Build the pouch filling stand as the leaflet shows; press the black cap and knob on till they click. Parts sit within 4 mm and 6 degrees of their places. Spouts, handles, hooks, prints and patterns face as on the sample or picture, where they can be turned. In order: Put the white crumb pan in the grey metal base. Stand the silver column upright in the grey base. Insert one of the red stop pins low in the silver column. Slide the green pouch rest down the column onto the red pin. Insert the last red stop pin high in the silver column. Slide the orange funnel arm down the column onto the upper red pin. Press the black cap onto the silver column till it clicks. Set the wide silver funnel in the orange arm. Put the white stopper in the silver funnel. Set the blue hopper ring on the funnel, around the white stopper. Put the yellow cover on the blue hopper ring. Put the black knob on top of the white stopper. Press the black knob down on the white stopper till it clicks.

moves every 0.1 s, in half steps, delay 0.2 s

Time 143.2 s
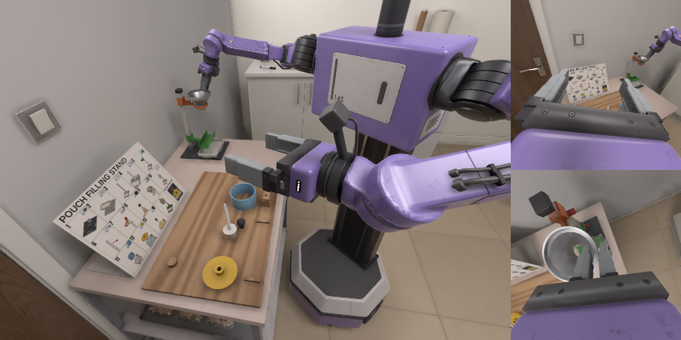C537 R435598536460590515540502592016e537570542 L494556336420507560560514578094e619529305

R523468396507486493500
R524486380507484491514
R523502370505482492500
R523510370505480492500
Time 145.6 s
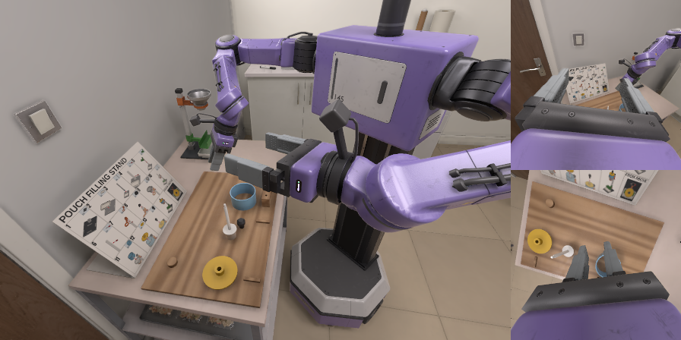C537 R460621409461592492470496595030e474552497 L495556336420507560560514579094e619529305

R532540401493484507500
R527532417492486505500
R519522440494490504500
R513514461
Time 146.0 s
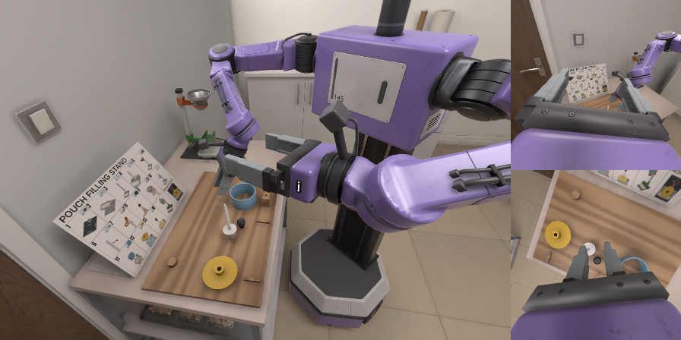C537 R466629389458589483460499592030e470556478 L495556336420507560560514579094e619529305

R506508481
hold
hold
hold
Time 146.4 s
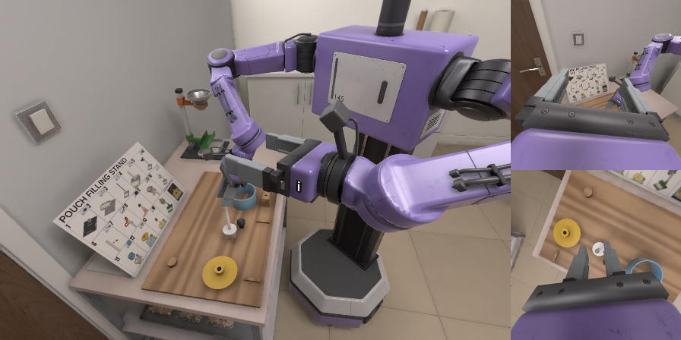C537 R468632382458588480457500590030e469558470 L495556336420507560560514578094e619529305

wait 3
R498520500
R496540498
R498552500498498500500
R498548500
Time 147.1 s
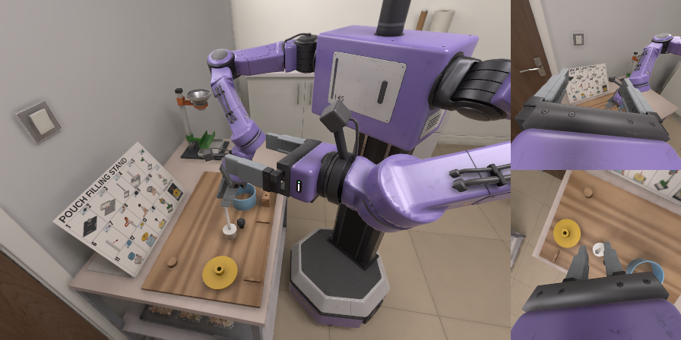C537 R468633382458588480457500590030e469558470 L495556336420507560560514578094e619529305

R500530500
R502514500500500500500
hold
R500500500500500500470
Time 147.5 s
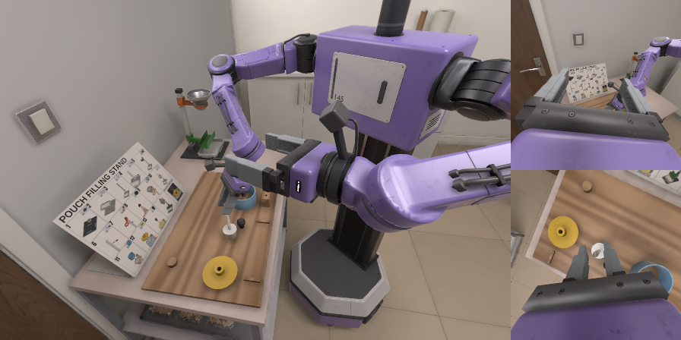C537 R467641382458588479456501590030e470562469 L494556336420507560560514578094e619529305

hold
hold
hold
hold
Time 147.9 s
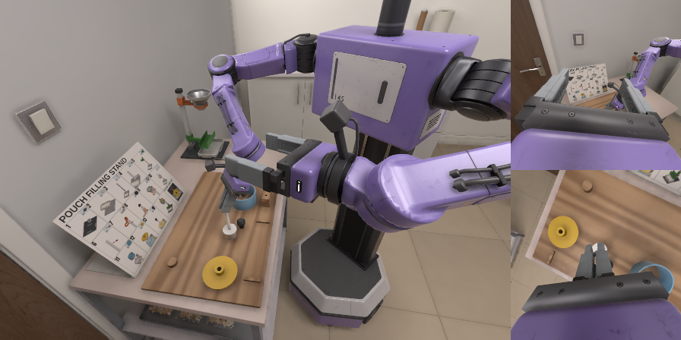C537 R467641382458588479456501590009e470562469 L495556336420507560560514578094e619529305

hold
R500476500
R500450502
R497426510500502500500e498470518
R492420525502504500500
R478420552502508500500
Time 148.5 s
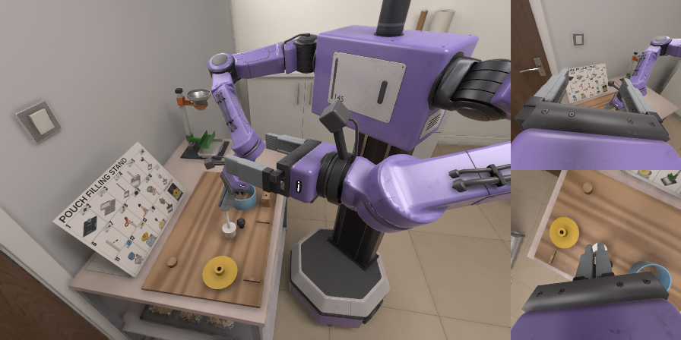C537 R467637382458588479457501590009e470561470 L494556336420507560560514578094e619529305

R467422579504510500500
R460428600504512500500
R459432608504512500500
R459434610504514500500
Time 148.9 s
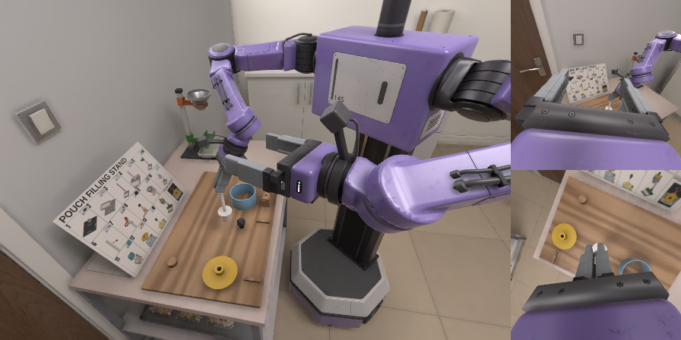C537 R464623390457588481460500592009e470554480 L495556336420507560560514578094e619529305

R459434610504514500500
R461434610504514500500
R463434612504514500500
R465432611504516500500
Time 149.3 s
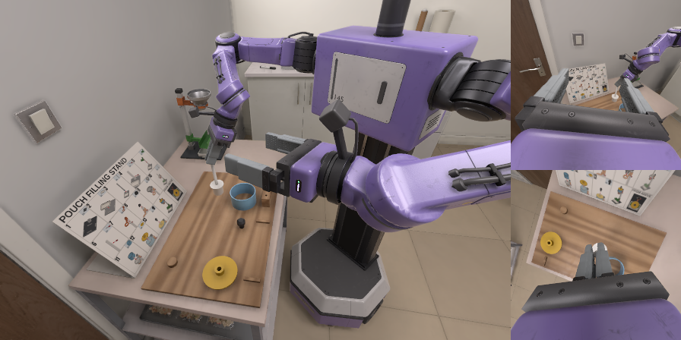C537 R457611409456589486467498594009e475549500 L495556336420507560560514578094e619529305

R465432611502516500500
R467432611502516502500
R467432611502514502500
R469430611502514502500
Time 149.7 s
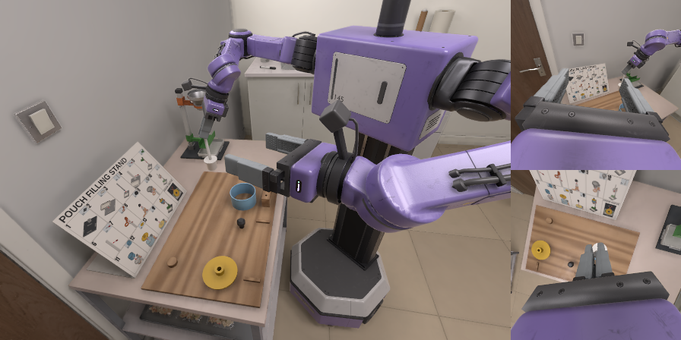C537 R451598429455589492476497597009e486550517 L495556336420507560560514578094e619529305

R471430611502516502500
R471430611502516502500
R473430611502516502500
R475430612500516502500e549516530
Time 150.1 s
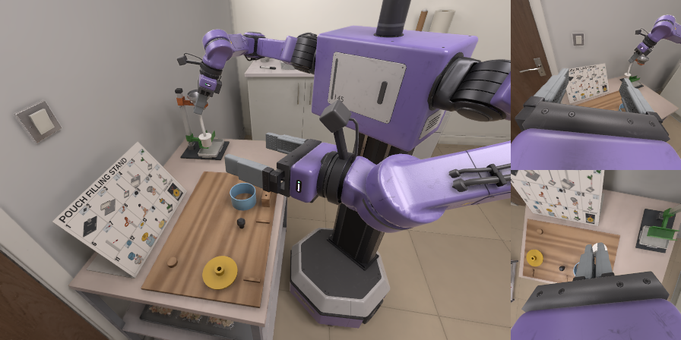C537 R445584451454589497486496599009e500556531 L495556336420507560560514578094e619529305

R478430614500516504500
R478432616500516504500
R480432616500516504500
R480436618498516504500
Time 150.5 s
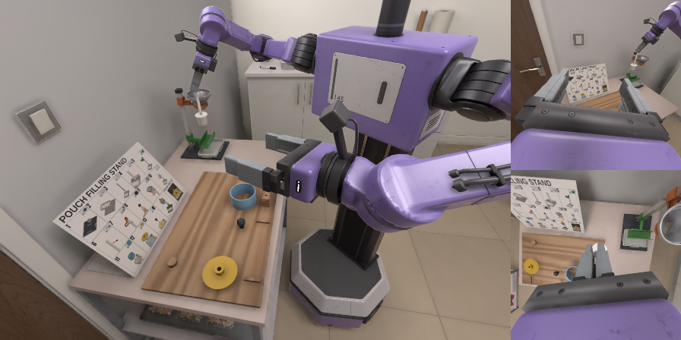C537 R441572472452588501495496600009e509560536 L495556336420507560560514578094e619529305

R482442620498516504500
R483452626498516504500
R483464628498516504500
R481482630500516504500
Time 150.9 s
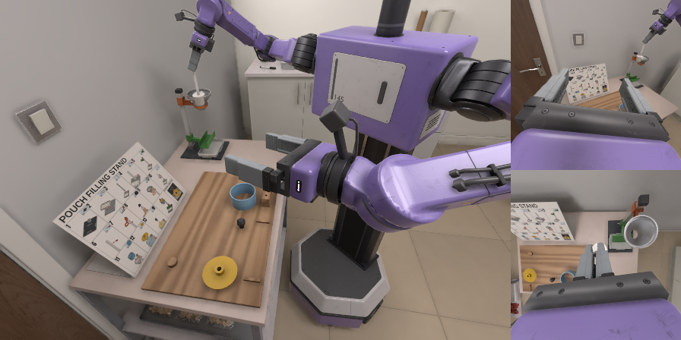C537 R437561493450587504504498600009e515561538 L495556336420507560560514578094e619529305

R480498624500514502500
R481514608502512502500
R483522588502510502500
R487524561502508502500
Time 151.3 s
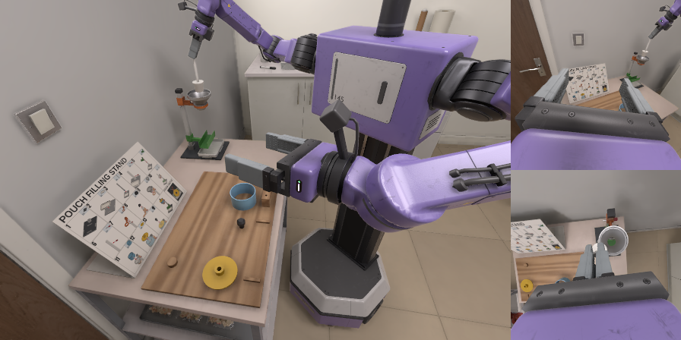C537 R434558515450586508513499599009e521563540 L495556336420507560560514578094e619529305

R491518541
R496510520
hold
hold
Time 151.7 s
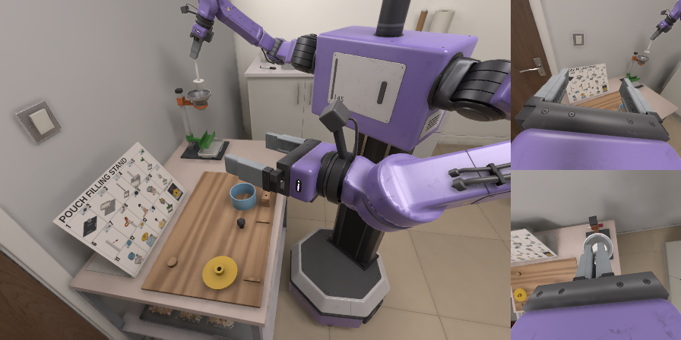C537 R432562526449586511517498598009e524565541 L495556336420507560560514578094e619529305

hold
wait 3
R493516487
R486534477
R486554477e506510499
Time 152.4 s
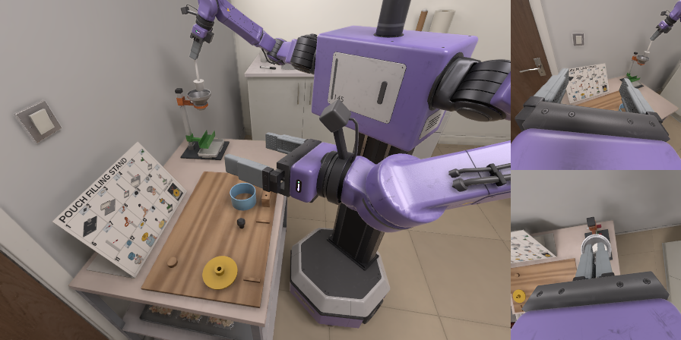C537 R432563526449586511518498598009e524566540 L495556336420507560560514578094e619529305

R491562489e516518501
R498558498
R500548504
R500542502
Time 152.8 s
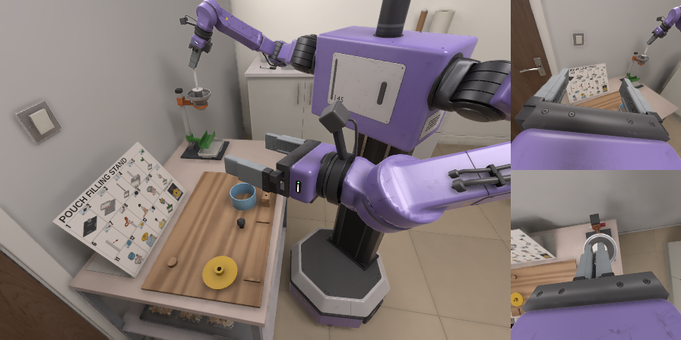C537 R430572523450586511518498598009e525568540 L494556336420507560560514578094e619529305

R498540502
R498540500
R498534500
R500522500
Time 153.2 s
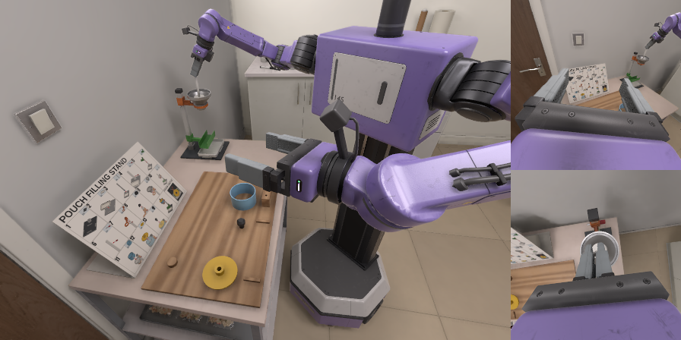C537 R429579524449586511518498598009e528571540 L495556336420507560560514578094e619529305

R500510500
hold
R500500500
hold
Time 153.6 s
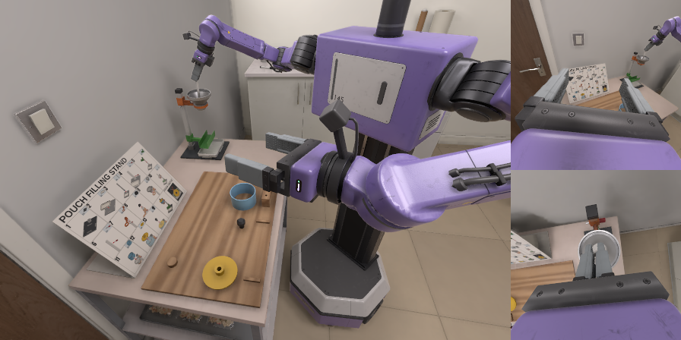C537 R429583524449586511518498598009e529573540 L495556336420507560560514578094e619529305

hold
R500500500500500500513
hold
hold
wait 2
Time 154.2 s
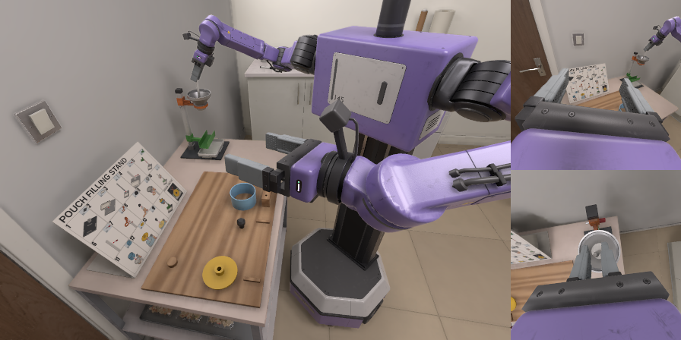C537 R429583524450586511518498598022e529573540 L495556336420507560560514578094e619529305

hold
R506476499
R512452495
R519436482502498498500
R521440464506498496500
R522470430509496493500
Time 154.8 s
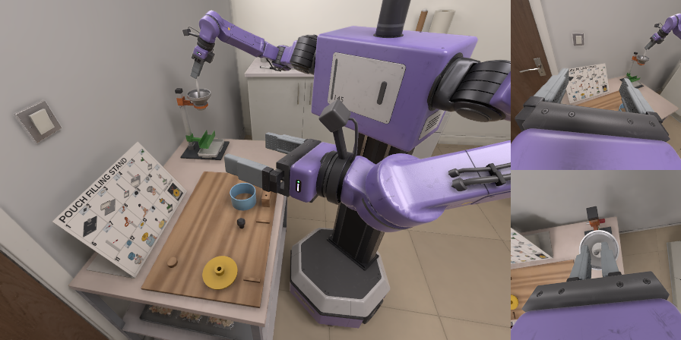C537 R431577523450586511517498598022e528571540 L495556336420507560560514578094e619529305

R520506400513494491503
R518540384515494491500
R518558384515494491500
R521568390513494491500
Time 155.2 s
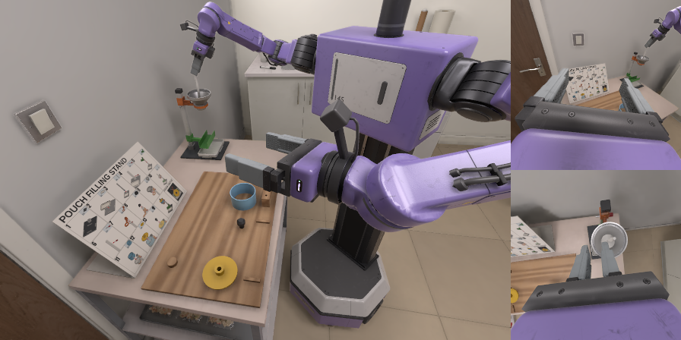C537 R435575508453587516514490598025e523565540 L495556336420507560560514578094e619529305

R525574393511494491500
R527578397509494493500
R528584399507494493500
R530588403505494494500
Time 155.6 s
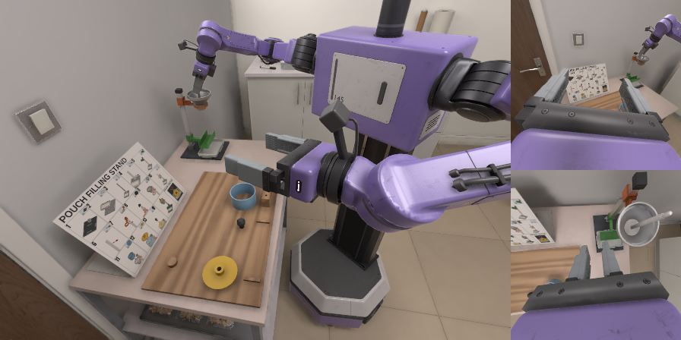C537 R438587490457588521511482598025e517563539 L495556336420507560560514578094e619529305

R532590407505494494500
R537592413504494496500
R541594416500494496500
R543596420498494496500
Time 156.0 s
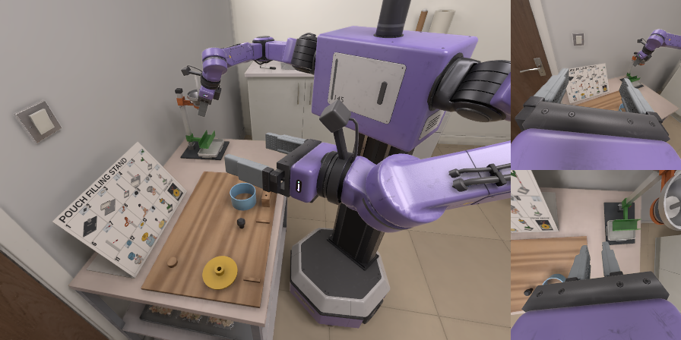C537 R443603473460588524506477597025e507560534 L495556336420507560560514579094e619529305

R548598422496492496500
R550600424494492499500
R554600427490492499500
R558600431486492499500
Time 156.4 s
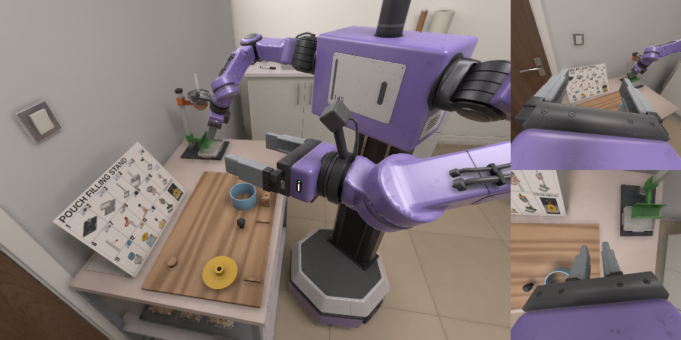C537 R451620458460589522502477597025e496557527 L495556336420507560560514579094e619529305

R563600436484490497500
R569598440482490498500
R570594446480490500500e468526451
R564582454478492500500e477528462
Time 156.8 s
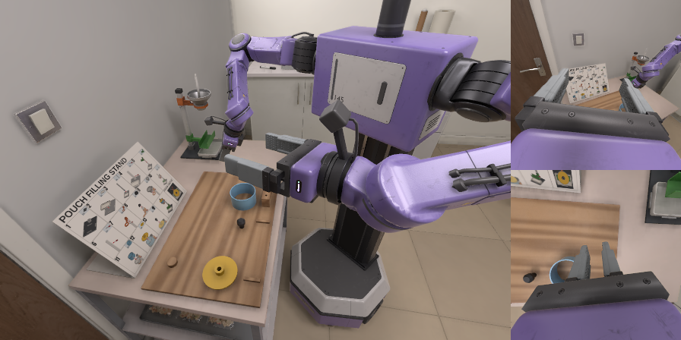C537 R463641445460591512496485599025e483555514 L495556336420507560560514579094e619529305

R557568463480492500500e484526473
R542546474482494500500
R529530484488494499500
R515514491
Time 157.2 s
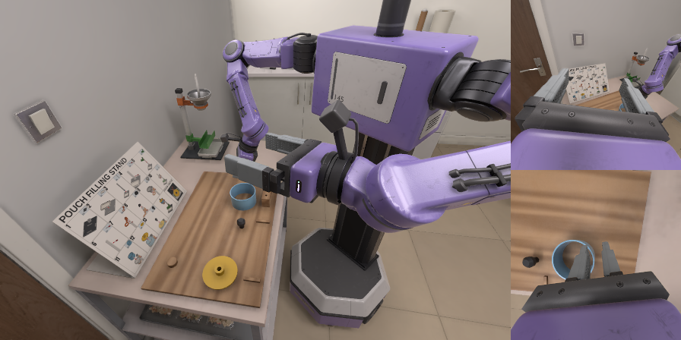C537 R474654437459591499492497600025e479560508 L495556336420507560560514578094e619529305

R506506496
R500500498498500500500
R498500500
hold
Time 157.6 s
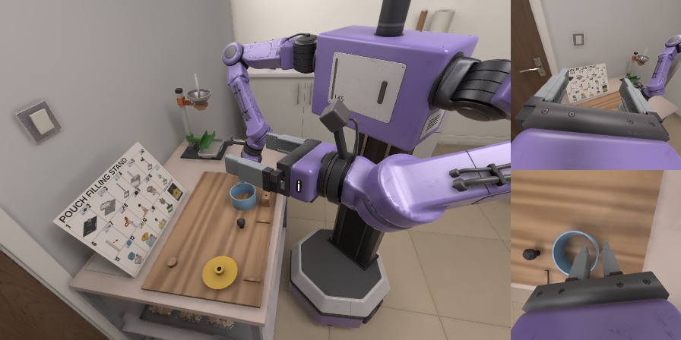C537 R476656436460591496490500600025e479561507 L495556336420507560560514578094e619529305

hold
hold
R500520500
R502542500
R502554500
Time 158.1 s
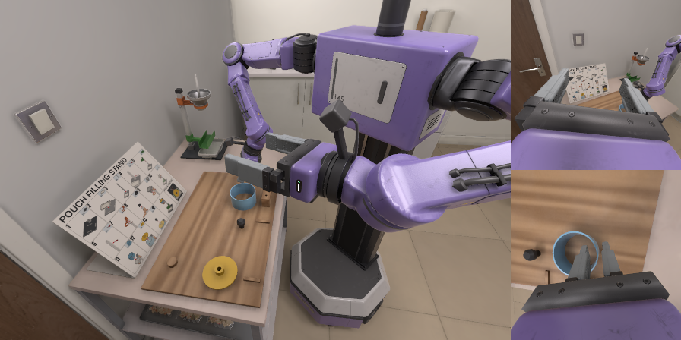C537 R476656436460591496490500600025e479561507 L495556336420507560560514578094e619529305

R500546500
R500528500
hold
R502502500
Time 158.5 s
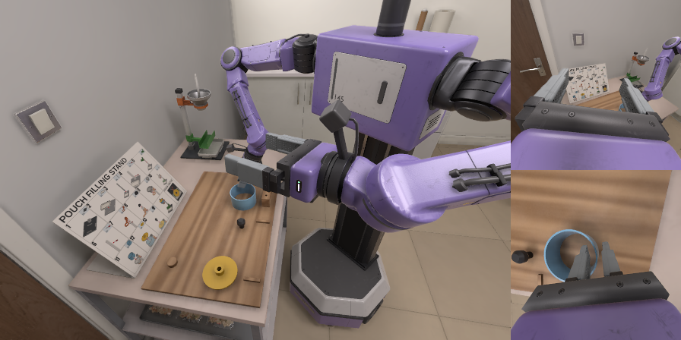C537 R476665436460591496490500600025e477564502 L494556336420507560560514578094e619529305

R500500500500500502475
hold
hold
hold
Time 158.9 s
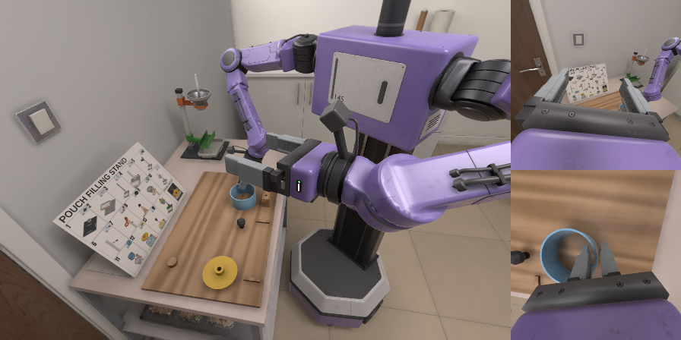C537 R476665436459591496490500600005e477565502 L495556336420507560560514578094e619529305

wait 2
R496474502500502500500
R487446507
R468418521504506498500
R447406535506510497500
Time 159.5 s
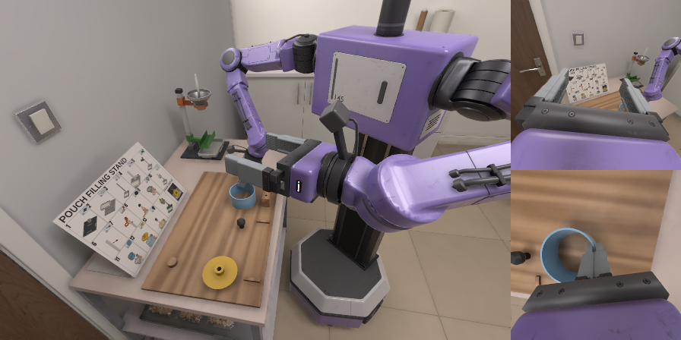C537 R475661437459591496491500600005e478563505 L494556336420507560560514578094e619529305

R434400546508512495500
R428400550508512497500
R428400554508514497500
R431400558508514499500
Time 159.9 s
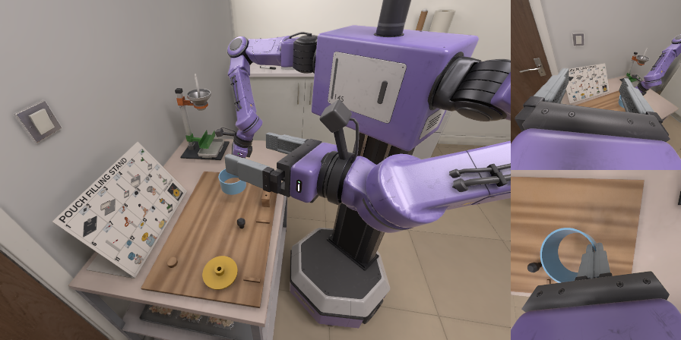C537 R466646443461592501496497600005e484558515 L495556336420507560560514578094e619529305

R433400562508514499500
R435400564506514499500
R437400566506514501500
R440400569506516501500
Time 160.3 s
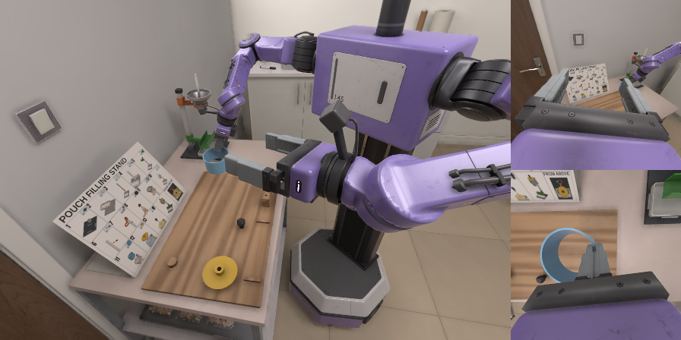C537 R453626455463592509505492600005e497557528 L495556336420507560560514578094e619529305

R444400571506516501500
R448398575506516501500
R452398576504514504500
R457398580504514504500
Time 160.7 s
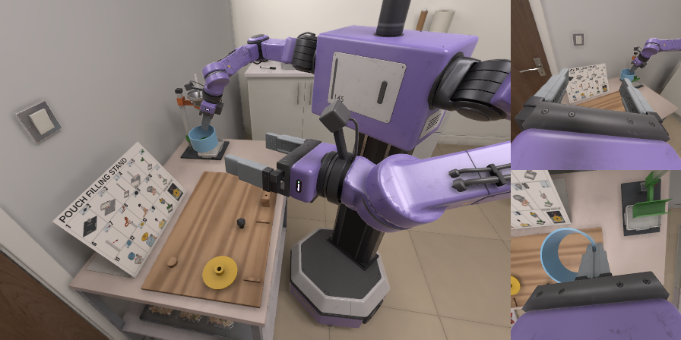C537 R444610466463592514513490599005e502558532 L495556336420507560560514578094e619529305

R461400584503514506500
R465400587503514506500
R471402589503514506500
R476402592501514506500e519490510
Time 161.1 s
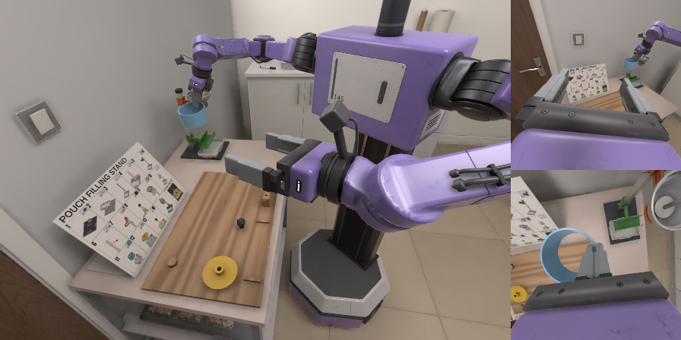C537 R436592480463591518521489597005e507559534 L495556336420507560560514578094e619529305

R484406596501514508500
R491410601499512508500
R499418606497512508500
R506426612495512508500
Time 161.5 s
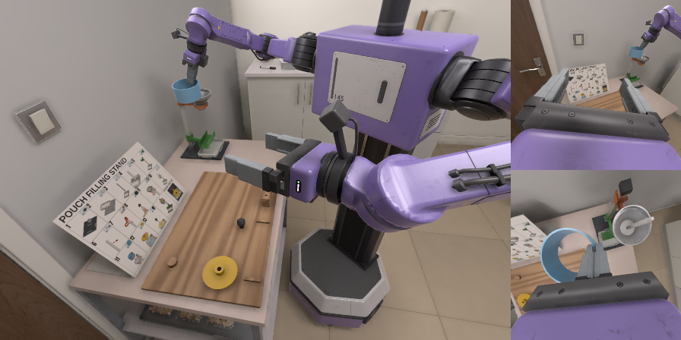C537 R432573499460589522530490595005e512558537 L494556336420507560560514578094e619528305

R512442617495512508500
R518458617495512506500
R517484609494510504500
R514506593494510503500
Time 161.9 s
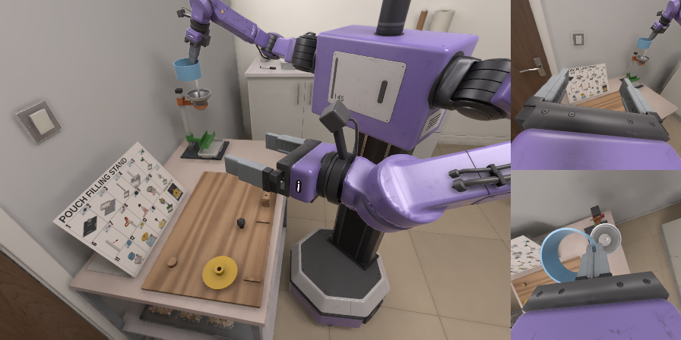C537 R434562517458588521536495593005e518559539 L495556336420507560560514578094e619528305

R506520568496508500500
R502524542
R500516520500502498500
hold
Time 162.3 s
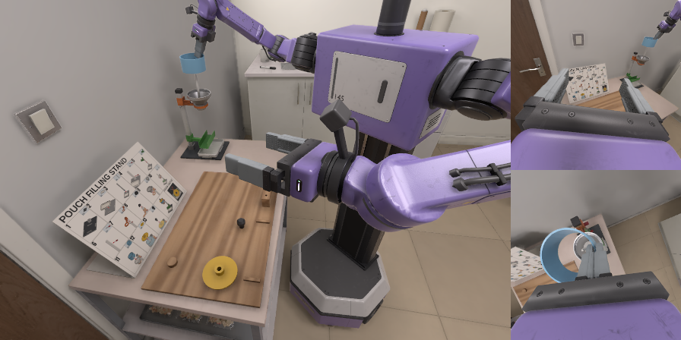C537 R436564534458588520542499591005e525563541 L495556336420507560560514578094e619528305

hold
R500498500
hold
hold
hold
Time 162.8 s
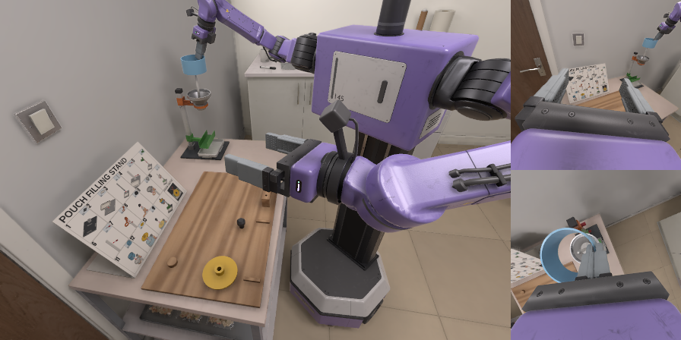C537 R436564535459589521542499591005e526563541 L495556336420507560560514578094e619528305

R498528500
R496558500500498502500
R496584502
R496592502
R496586502
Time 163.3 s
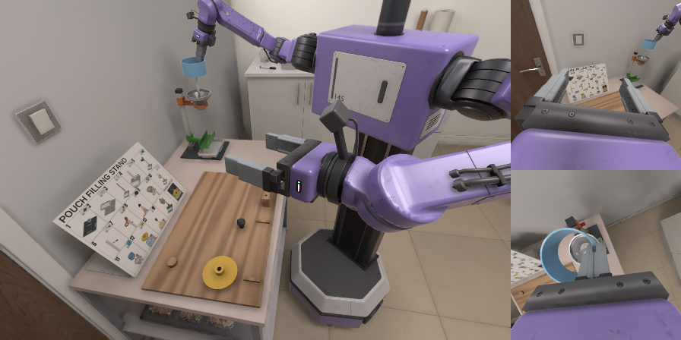C537 R435571535458588521542498591005e528568541 L495556336420507560560514578094e619528305

R498572500e522526498
R498550500e514516499
R500536500
R500526500
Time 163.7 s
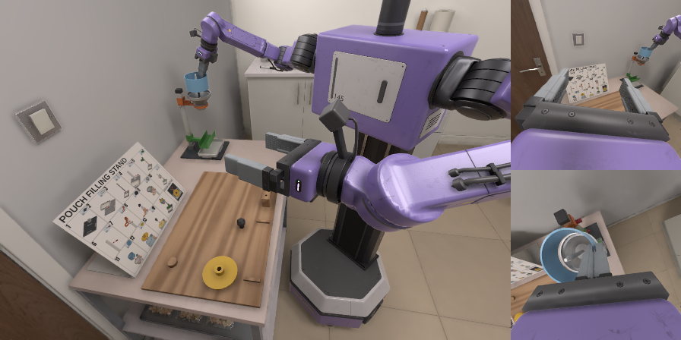C537 R435586535458588520541499591005e532573540 L494556336420507560560514578094e619529305

R500524500
R500516500
hold
hold
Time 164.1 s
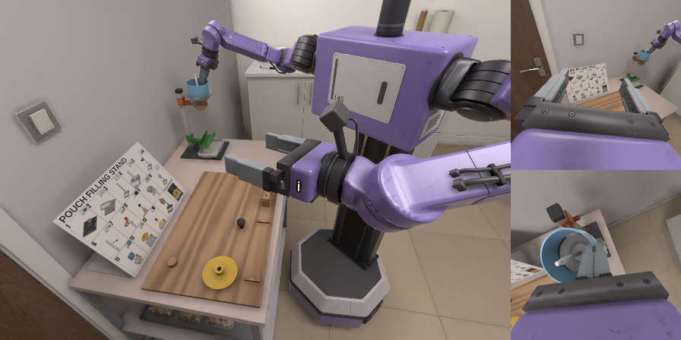C537 R434591535458588520541499591005e533576540 L495556336420507560560514578094e619529305

hold
R500500500500500500511
hold
hold
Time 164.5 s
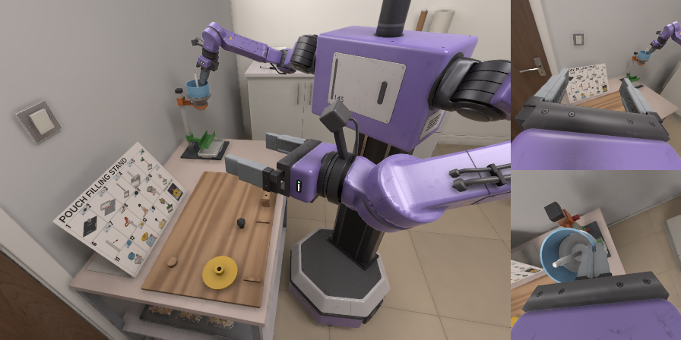C537 R435591535458588520541499591006e533576540 L495556336420507560560514578094e619529305

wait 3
R504478498
R510454495
R515428491
R520422480502498498500
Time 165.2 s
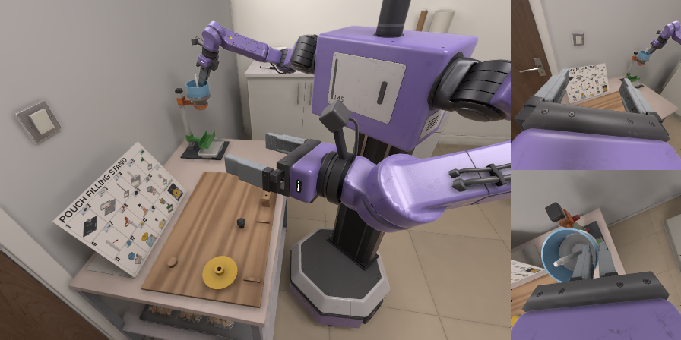C537 R435590535458588520541499591016e533575540 L494556336420507560560514578094e619529305

R524436450506492496500
R527462415509486493532
R525494390511482491500
R520522380511480491500
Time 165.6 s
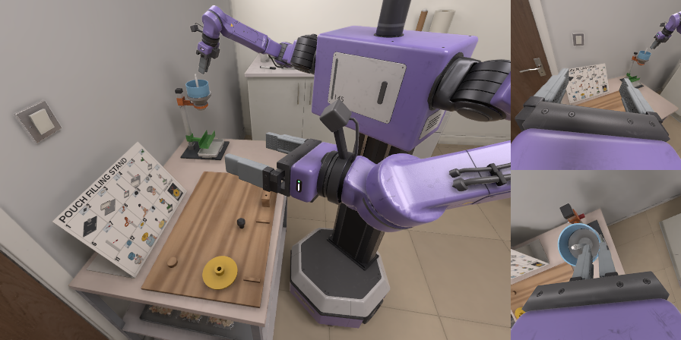C537 R439577527459589521538495593019e531568541 L495556336420507560560514578094e619529305

R516540380511480491500
R512550381509480491500
R510554383507482491500
R510556383505482492500
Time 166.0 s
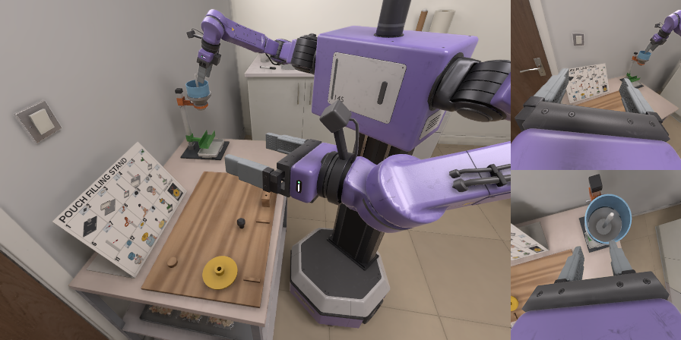C537 R442582506461589523526487596048e525565541 L495556336420507560560514578094e619529305

R508556383503484494500
R508556383503484494500
R506556383503484494500
R506558385501482494500
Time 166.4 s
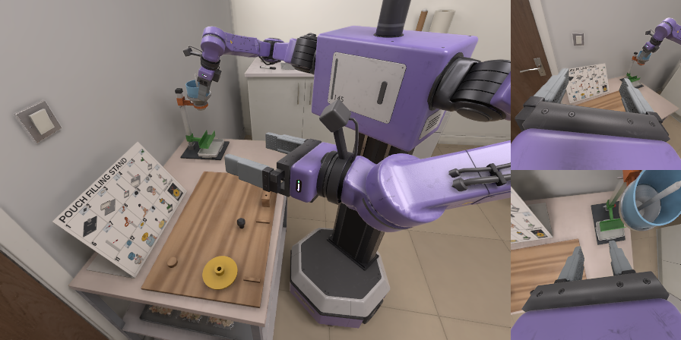C537 R444592484463590522515482597048e513562537 L495556336420507560560514579094e619529305

R506558385500484496500
R506558385500484496500
R506558383500484496500
R506558383500484496500
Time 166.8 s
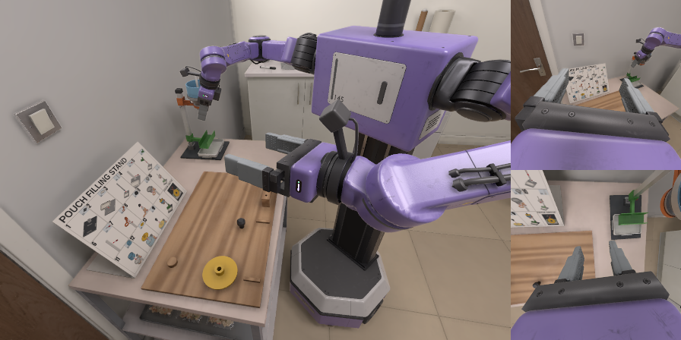C537 R445603464463591520505480598048e499557529 L495556336420507560560514579094e619529305

R506560383498484496500
R506558383498486496500
R508558383496486496500e434486403
R508558381496486496500
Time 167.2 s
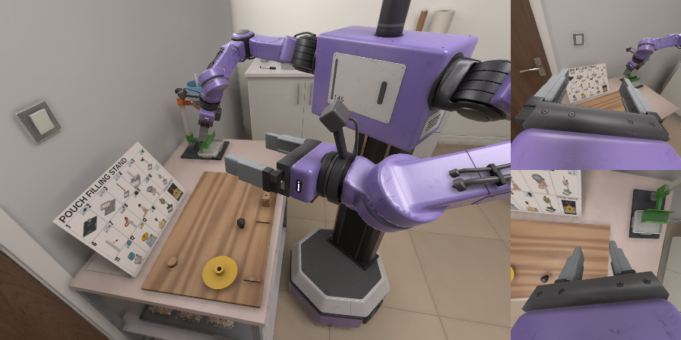C537 R446612445464592518496480598048e487551519 L495556336420507560560514579094e619529305

R508560381494484497500
R508558381494484499500
R510558381494484499500
R512558381494486499500
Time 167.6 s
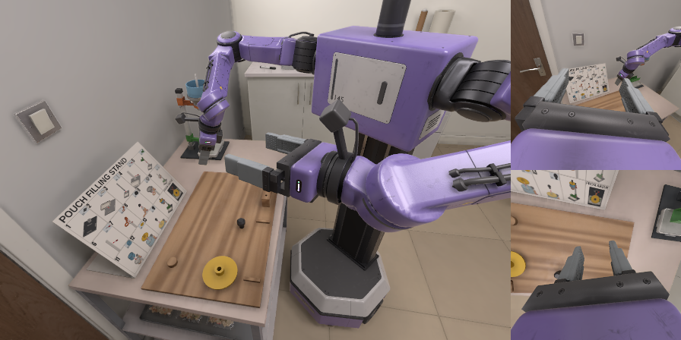C537 R447624422465593512485481597048e473550495 L495556336420507560560514579094e619529305

R512558383492486499500
R514558382492486501500
R514556382490486501500
R516556380490486501500
